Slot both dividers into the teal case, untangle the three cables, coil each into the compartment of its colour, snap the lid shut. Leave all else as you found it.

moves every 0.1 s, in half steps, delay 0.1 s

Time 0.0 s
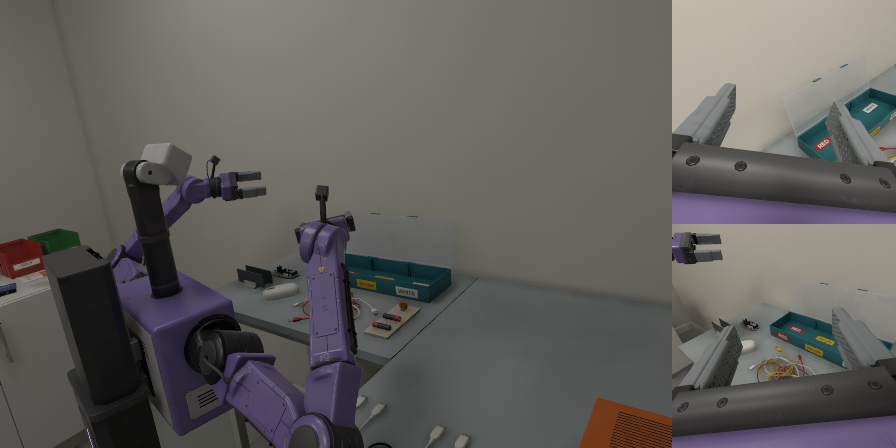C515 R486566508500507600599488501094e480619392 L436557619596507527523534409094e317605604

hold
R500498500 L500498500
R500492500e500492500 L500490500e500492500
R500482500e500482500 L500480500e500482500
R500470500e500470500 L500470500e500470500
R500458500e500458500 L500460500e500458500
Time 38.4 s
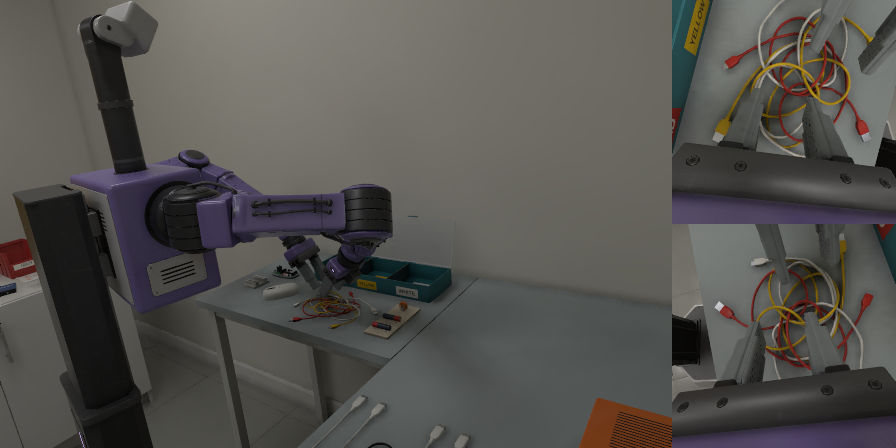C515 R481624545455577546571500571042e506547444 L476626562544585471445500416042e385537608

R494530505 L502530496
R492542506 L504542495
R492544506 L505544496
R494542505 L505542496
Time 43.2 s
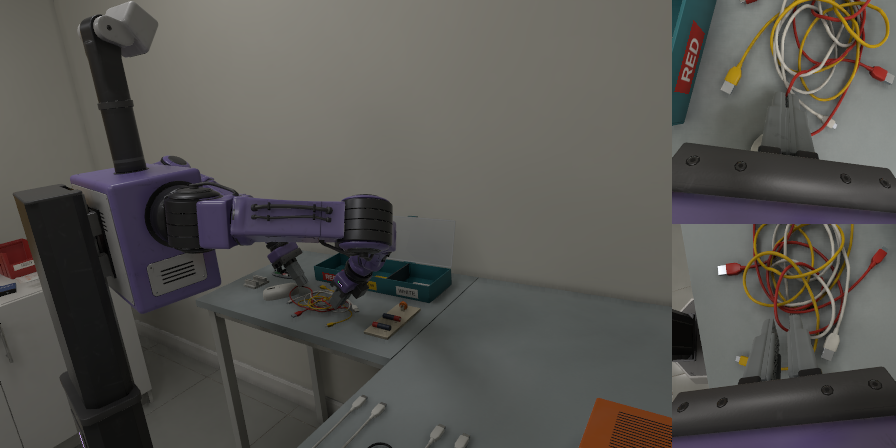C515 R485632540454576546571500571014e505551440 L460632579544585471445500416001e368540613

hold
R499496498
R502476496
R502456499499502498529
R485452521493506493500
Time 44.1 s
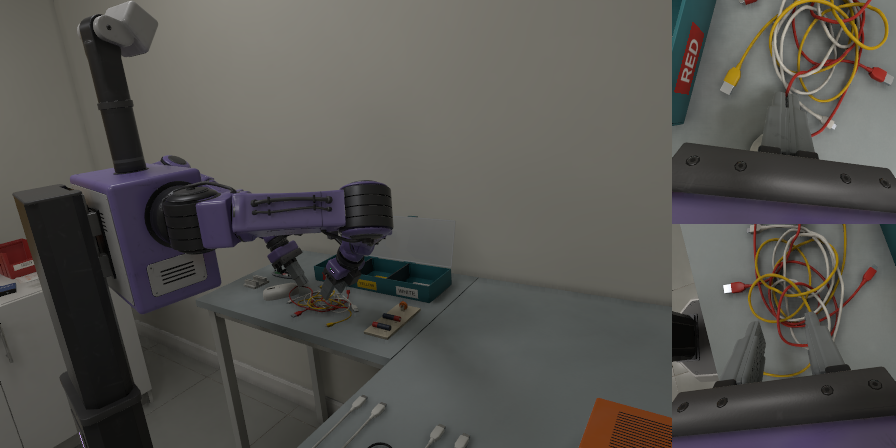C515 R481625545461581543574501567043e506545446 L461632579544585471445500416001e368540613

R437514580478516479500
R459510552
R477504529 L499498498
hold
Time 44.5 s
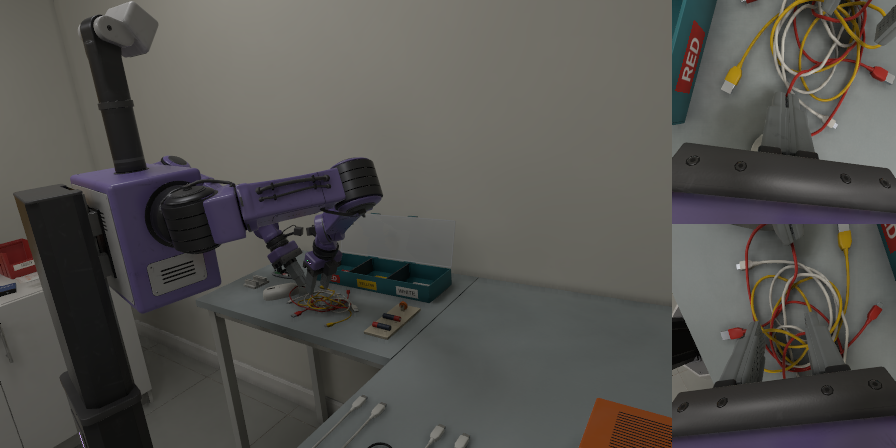C515 R471627559473590534579501562043e503538467 L460632580544585471445500416001e368540613

hold
hold
hold
R497516502500502500468
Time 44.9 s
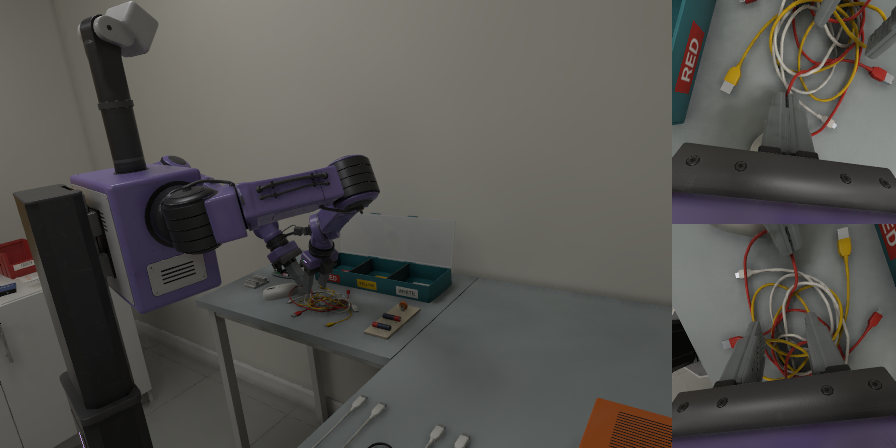C515 R470627560474591534580500561043e502538470 L460632579544585471445500416001e368540613

R494532505501502502500
R492544506
R493546507503502500500
R495544506503502500500
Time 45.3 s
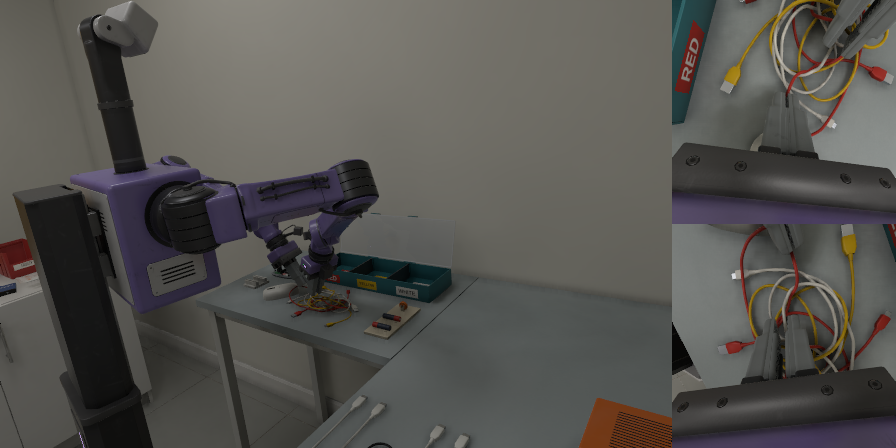C515 R469632561474590534580500560011e502540471 L460632579544585471445500416001e367540613

R496540505
R497528502
hold
hold
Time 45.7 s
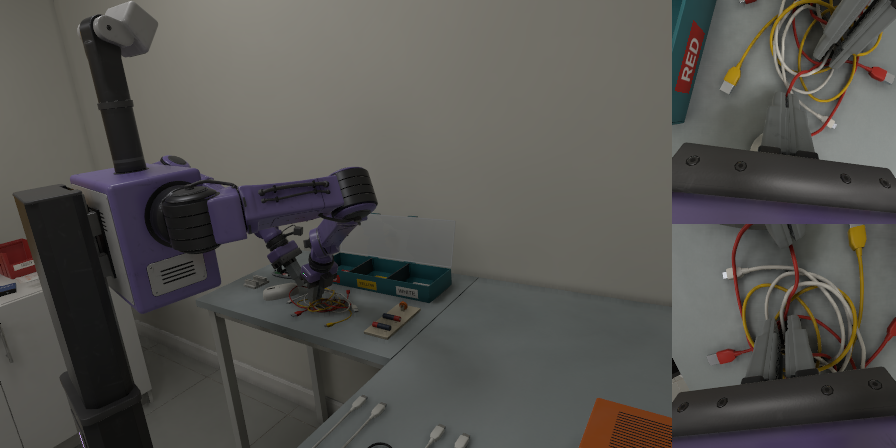C515 R468637561474590535581500559011e501544473 L460632579544585471445500416001e367540613

R500506500
hold
R500506500500500500489
hold
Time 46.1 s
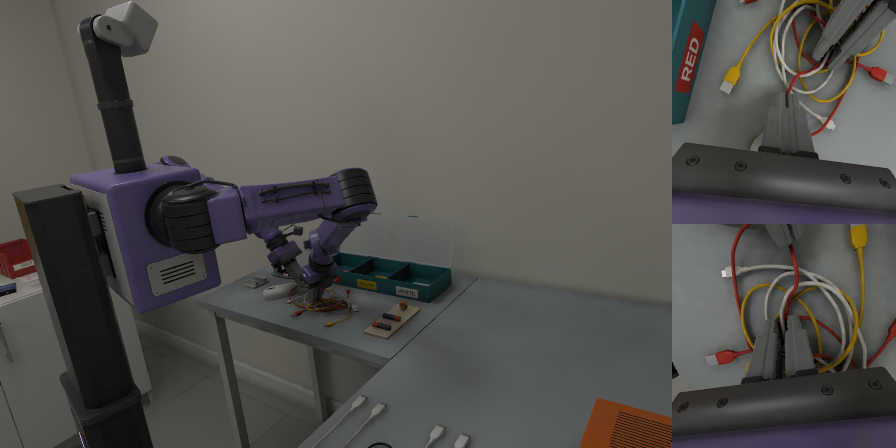C515 R468638562474590536581500559011e501545473 L460632579544585471445500416001e367540613

hold
hold
hold
hold
R503492498 L501500504501484504500
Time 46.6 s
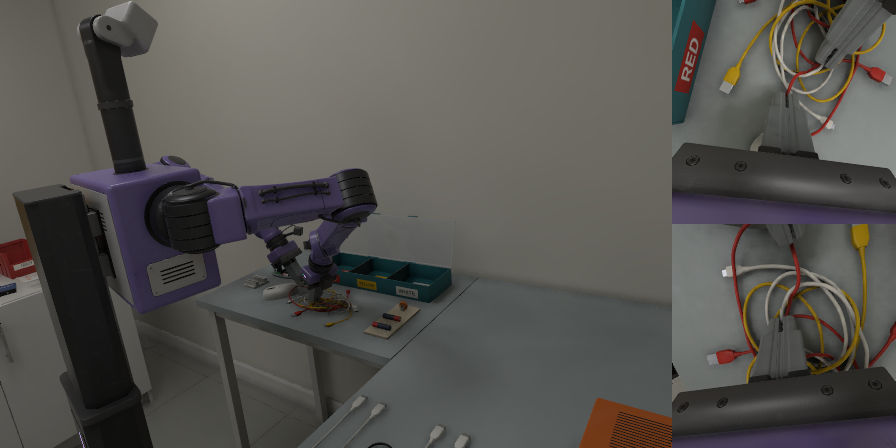C515 R468638562474590536581500559002e501545473 L460632579544585471445500416001e367540613

R506484495 L499500508502470506500
R510480490 L497498510502456506500
R512478486 L496498508500452507500e514466495
R514482482 L495496511502450506500e514474495
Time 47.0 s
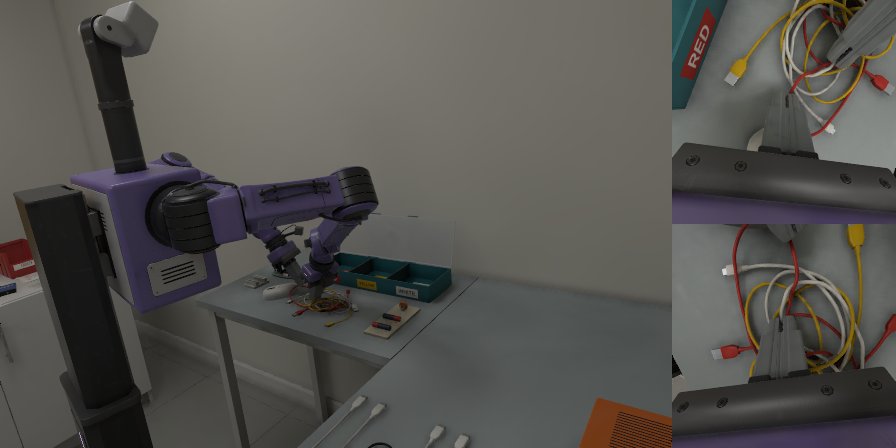C515 R469636561474590536581500559002e501544472 L460632581546586478459499409001e369538613

R515486479 L495494511501448509500e512486496
R516488478 L495496511501448509500
R518490480 L497496512501448509500
R514492485 L497496512502448506500
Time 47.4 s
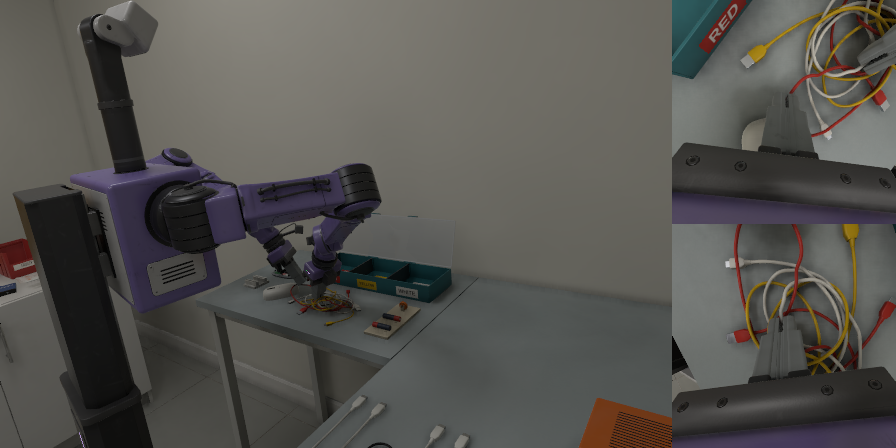C515 R471634558474590536581500559002e503542468 L459631582546588491484499401001e370535613

L497494512502448506500
R504498495 L494496512502448506500
L493496510502450506500
L493498507502462506500
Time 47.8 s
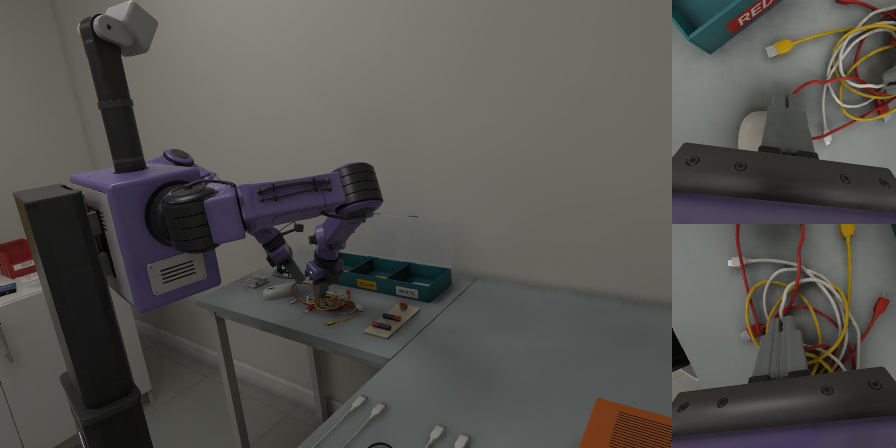C515 R473633556474590536581500559002e503541466 L459631584543590505512499401001e371535612

hold
hold
hold
hold
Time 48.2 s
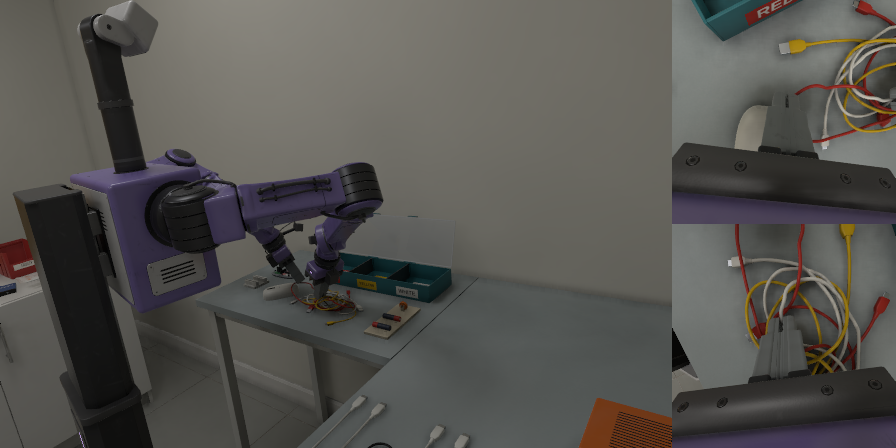C515 R473633556474590536581500559002e503541466 L458631585541591511525500403001e373535612

hold
R500494500 L499498513
R500490500 L498496524
R500490500 L497494534
L497494537
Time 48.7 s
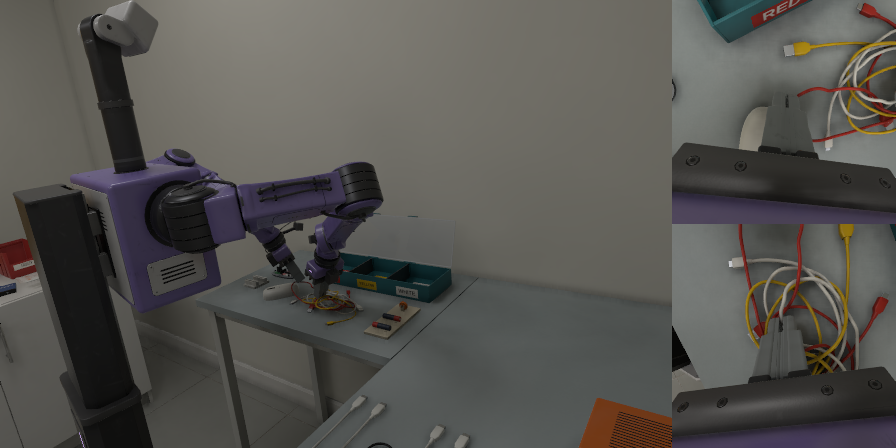C515 R473632556474590536581500559002e503541466 L458630587540591511525500403001e373535612

L497494540
L497494540
L497492540
L495492538
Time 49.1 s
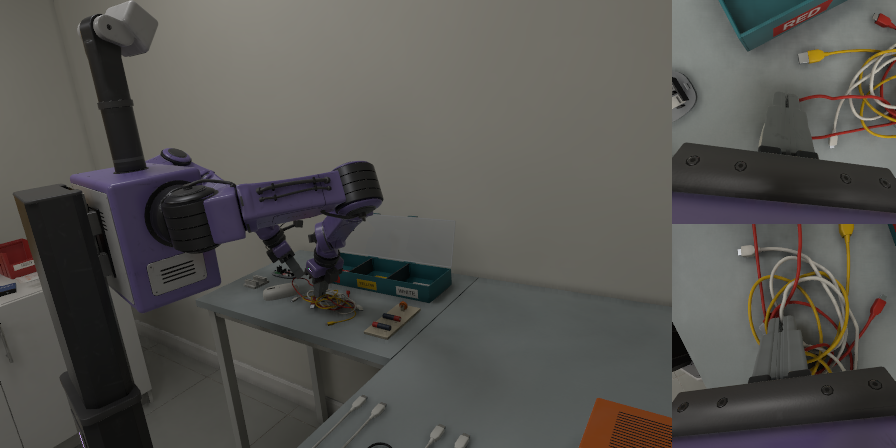C515 R473632556474590536581500559002e503541466 L458629593541591511525500403001e370535613

L496494528
hold
hold
L501500502
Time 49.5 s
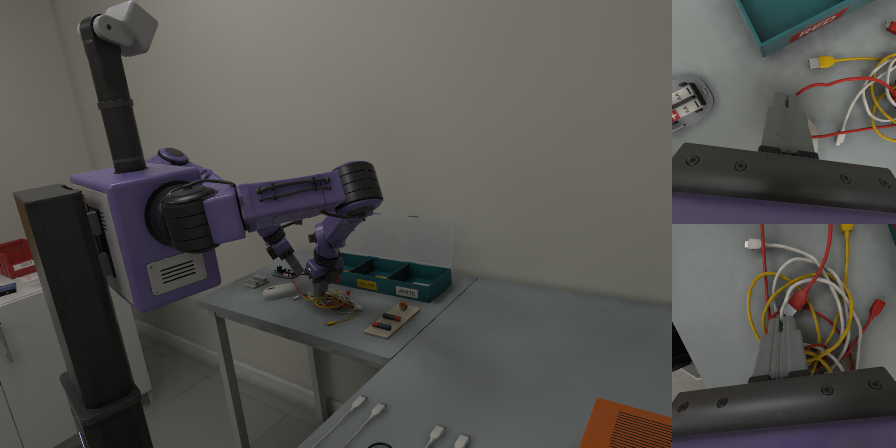C515 R473632556474590535581500559002e503540466 L457628597540591511525500403001e367534613

hold
hold
hold
hold
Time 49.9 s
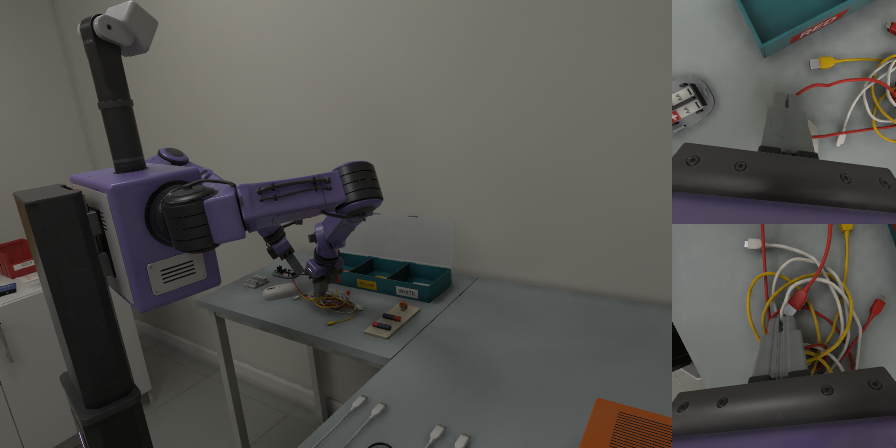C515 R473632556474590536581500559002e503540466 L457628597540591511525500403001e367534613

R505498494 L494492492497486500500
R511496487 L488484487496470501500
R514496482 L483476480493458500500
R515496479 L481472477493452500500
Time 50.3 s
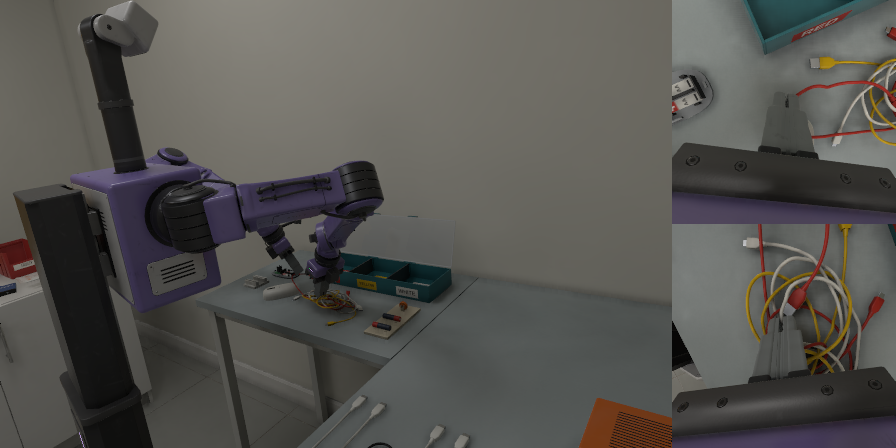C515 R473632555474590535581500559002e504540465 L456627596539591513533499406001e367534613

L481472477493450500500
L481472477493448500500
R504504495 L481476477493448500500
R504510495 L480480475493450500500
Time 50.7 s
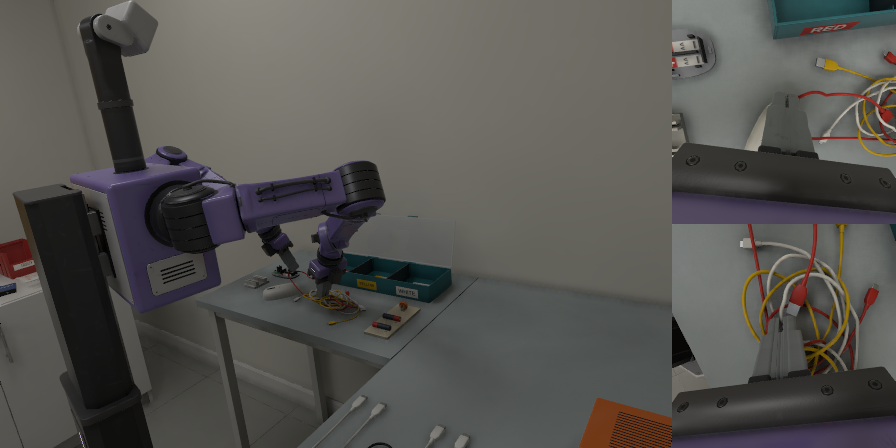C515 R475631553474590536581500559002e504540463 L453623592535592519557495418001e367532613

R505514494 L479482471490450500500
R505516494 L477486465489452498500
R505516494 L475490462486452495500
R504516495 L474494457485452493500
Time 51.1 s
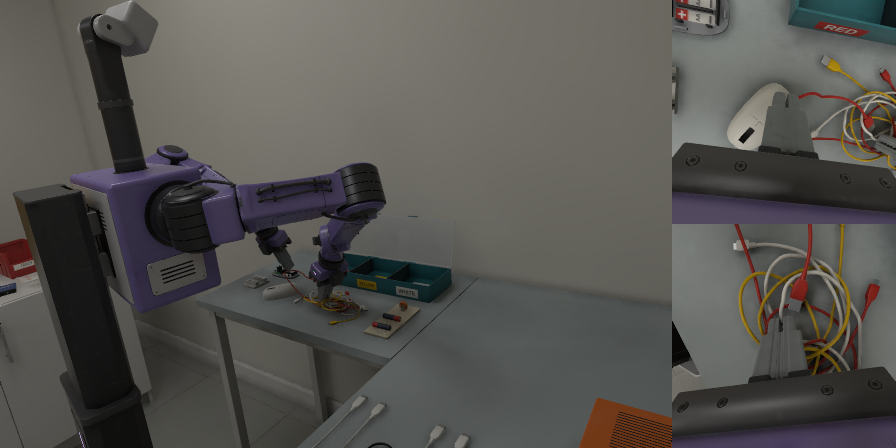C515 R476633552474590536581500559002e504541462 L450620588530593523577491436001e368532613

R502512496 L473498456484452492500
R502508499 L473502453484452492500
L473504453484452492500
L473506453484452492500
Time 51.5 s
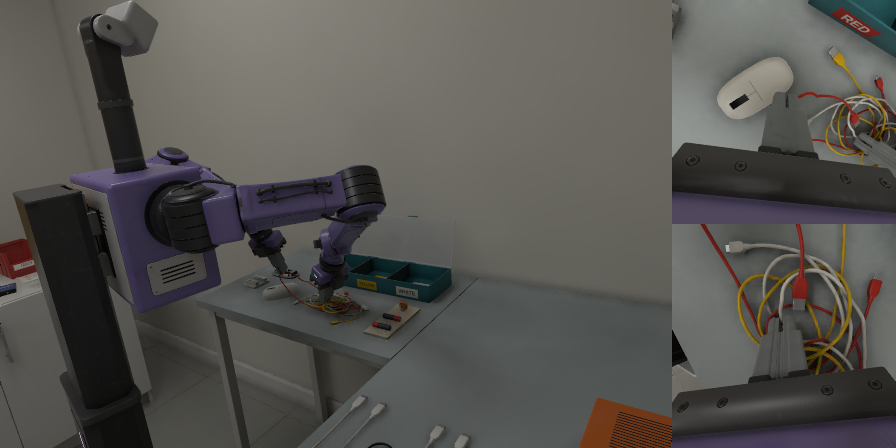C515 R476635552474590535581500559002e504542462 L446620581528593523590483459001e368533613

L475508452484452492500
L475510452486452491500
L474516447486452491500
L476524443487452489500
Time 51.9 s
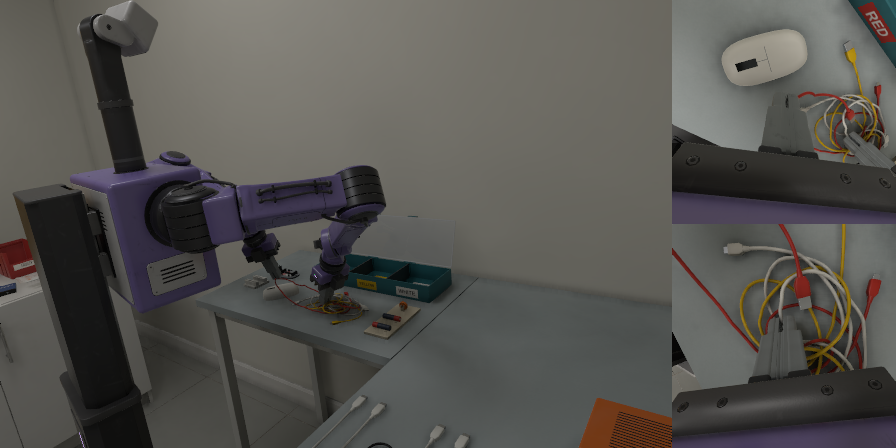C515 R476635552474590535581500559002e504542462 L442621573527594522596476485001e369537613

L475530442489452491500
L475534439489452491500
L477534440489452491500
L477532445489456491500
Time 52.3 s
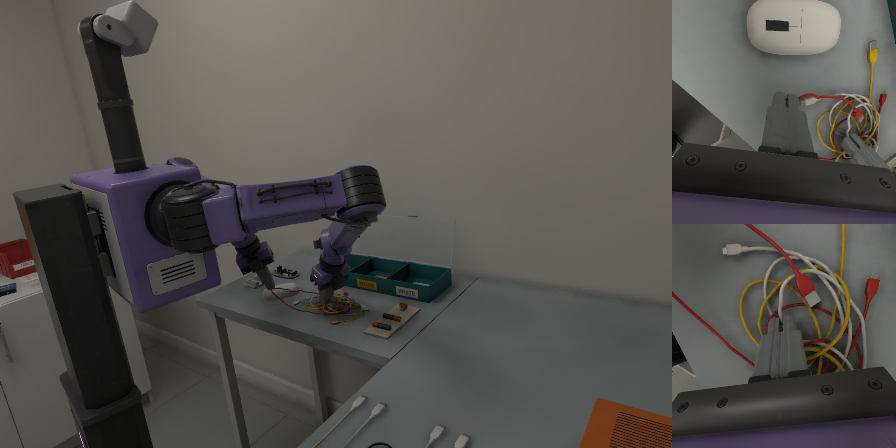C515 R476635552474590535581500559002e504542462 L438626564525594523595471512001e373542612

L483522460493468493500
hold
hold
hold
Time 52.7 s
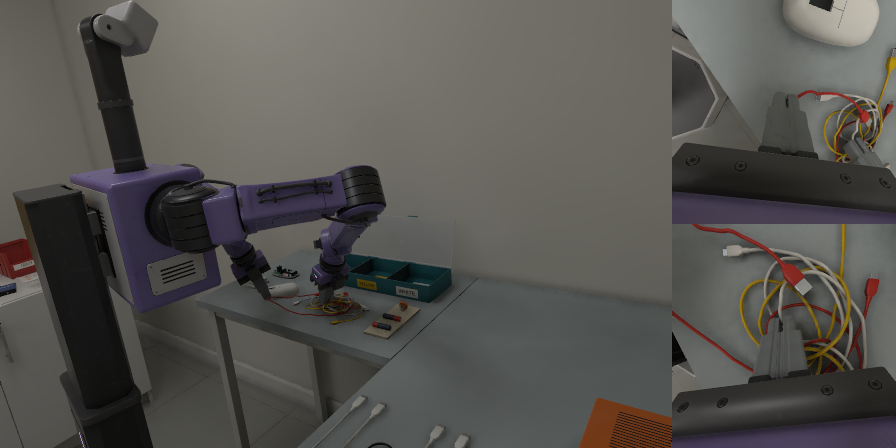C515 R476635552474590535581500559002e504542462 L435629559525594523591469528001e378547611

hold
hold
hold
hold
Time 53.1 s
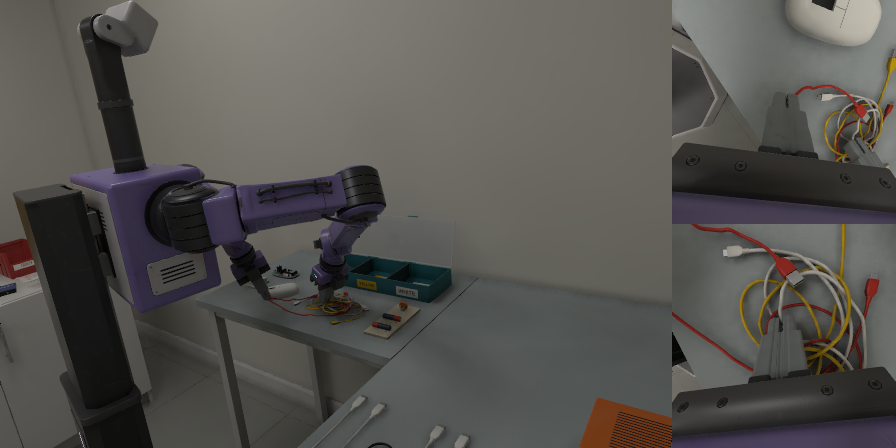C515 R476635552474590535581500559002e504542462 L435629558525594523591469529001e378547611

R500506500 L500518500
R500510500500500500511 L500538500
R500510500 L500554500
R500502500 L500556500500500500514
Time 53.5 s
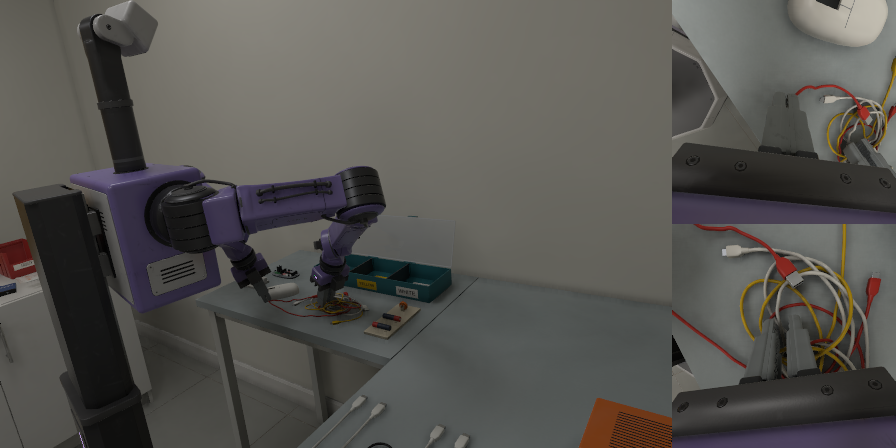C515 R476636552474590535581500559013e504542462 L435632558525594523591469529001e378549610

R502476496 L500542500
R507450490500502500540 L499520498
R522442472500512500540 L499482498
R536454451501522502540 L500452500500500500540
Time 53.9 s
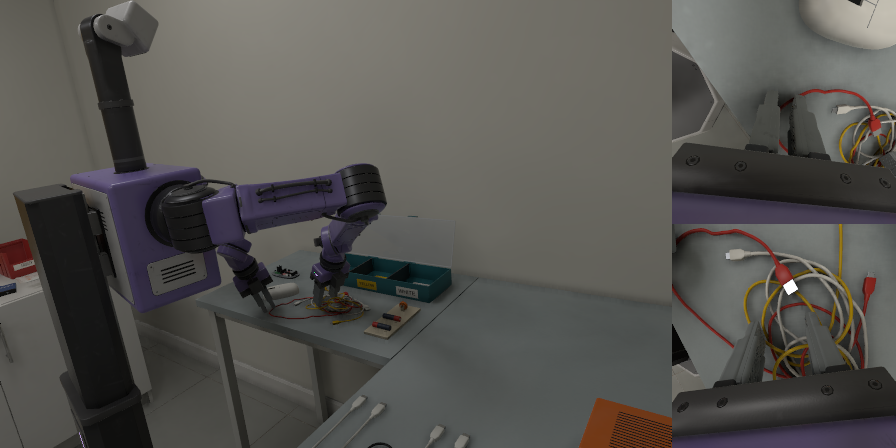C515 R477632551475590536581500559053e505541461 L435638558525594523591469529015e379553609

R550478436501532502540 L507436503503504500540
R553496434502534503500 L514440505504512502512
R540504449501526502500 L515456507507526503500
R522504472501516502500 L519470509510536503500
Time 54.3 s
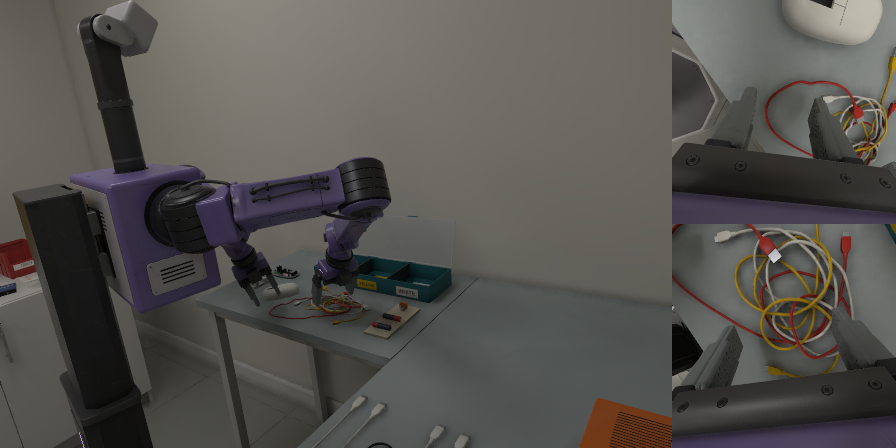C515 R484629542480589540589500545093e506537450 L436630559525594524592469525057e379548610

L520480510511544502500
L521486512512548503500
R500500500 L523488511512550503500
L525490511512550503500
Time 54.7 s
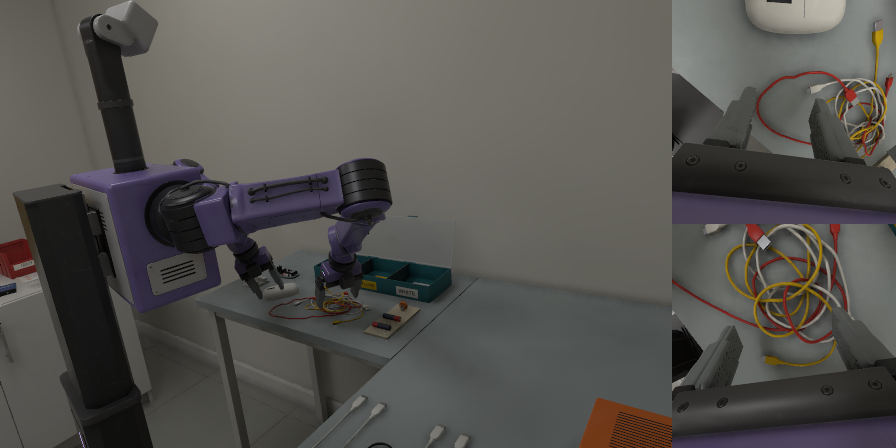C515 R485629540481589541591500541093e506537446 L439626560529593523595469502057e378543611

L526490508512550503500
L527490510512550503500
L525492511514550502500
L525492511514550502500
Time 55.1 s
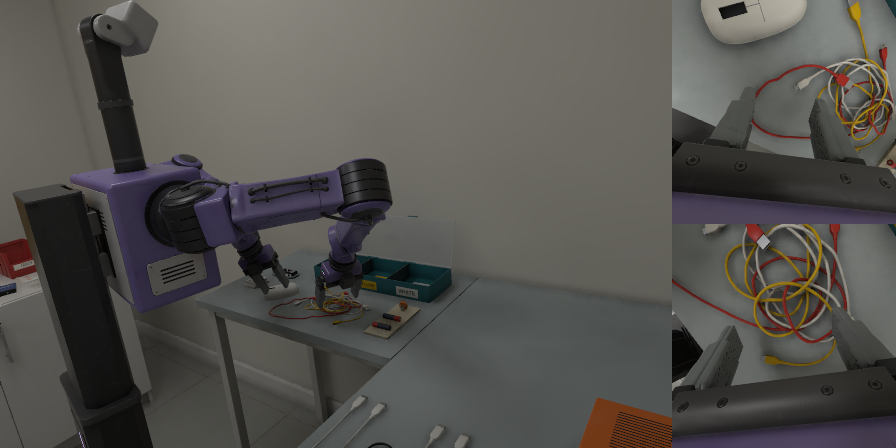C515 R486629540481589541591500541093e506537446 L444625562533592520593472474057e378540611

L525492511512552503500
L525490511512550503500
L524492510512550503500
L524492510512550503500
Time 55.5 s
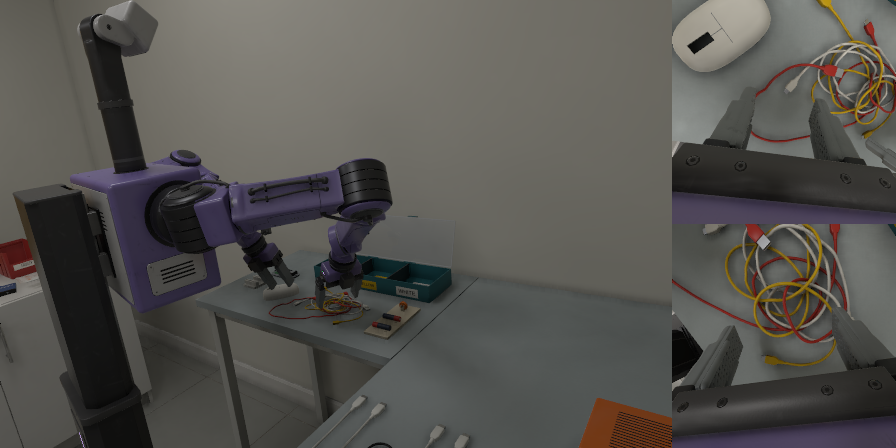C515 R486629540481589541591500541093e506537446 L447624563537591517582476448057e378536611

L526492508512550503500
L524490510512550503500
L525490511514550502500
L524492510514550502500
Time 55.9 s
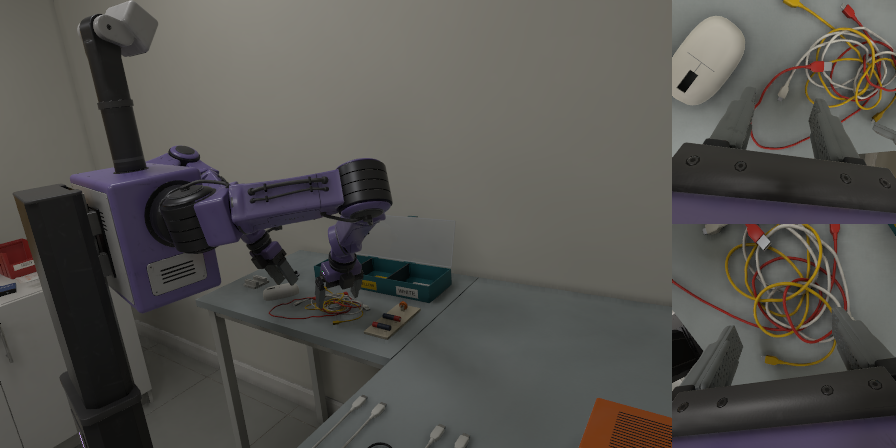C515 R486629540481589541591500541093e506537446 L451623565540591513566482427057e378533610

L524492510512550503500
L524492510512550503500
L524492510512550503500
L524492510512550503500
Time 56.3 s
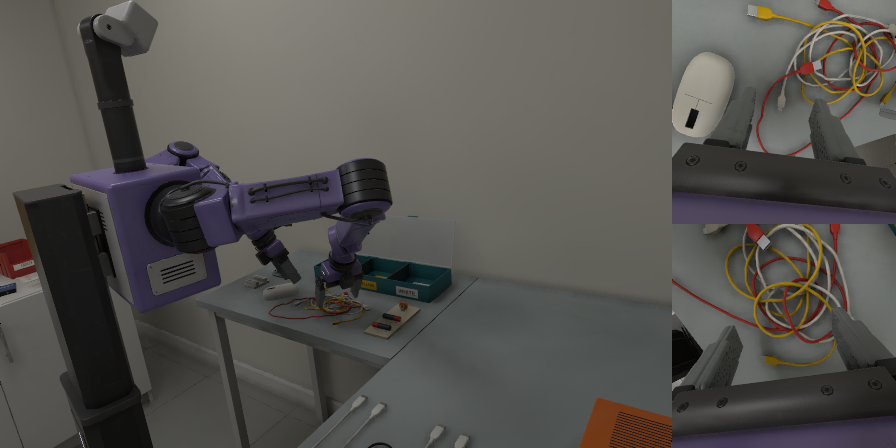C515 R486629540481589541591500541093e506537446 L455621566541591509544489411057e378530610

L524490510511550502500
L524492510512552503500
L524492510512550503500
L523492508512548503500
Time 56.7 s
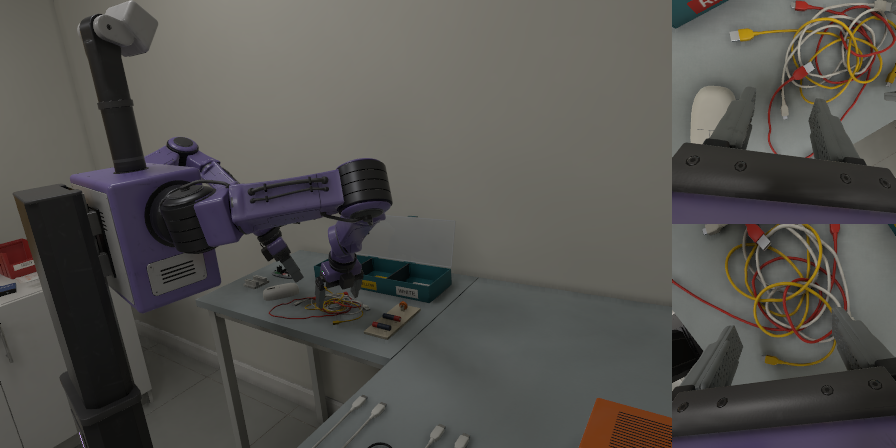C515 R486629540481589541591500541093e506537446 L459620568541591503518495402057e379527609

L517494507508536501500
hold
hold
hold
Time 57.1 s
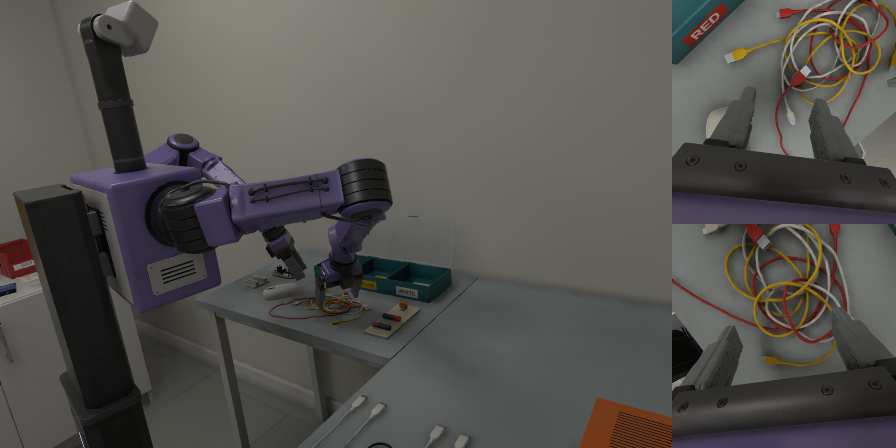C515 R486629540481589541591500541093e506537446 L462619569540591500500500400057e380524608

hold
hold
L492522499500496500467
L484544499500492500500
L480562500500488500500
